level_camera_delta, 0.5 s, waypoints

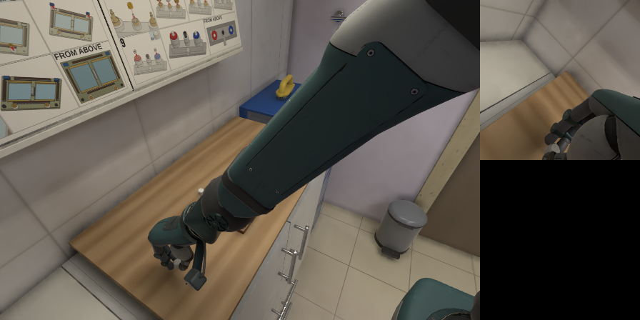R -133 449 264, -2 100 1, -91 -3 42, 8, tips 15 33 124, 24 55 126, 6 58 125. Base. Camera 553, -1 61 80, 100 2 0

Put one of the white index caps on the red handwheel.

R593441622500538499492t501513496i498493497m499494497 B500500500
